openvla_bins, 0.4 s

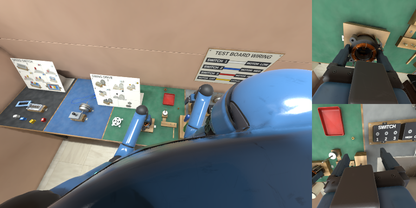R 280 -9 797, 0 29 96, 100 2 -1, 94. L -88 152 853, 0 49 87, 99 12 -6, 82. Base. Camera 1740, 0 -49 -87

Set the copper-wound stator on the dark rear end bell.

128 128 128 128 128 128 255 127 129 129 128 128 128 255 128 128 128
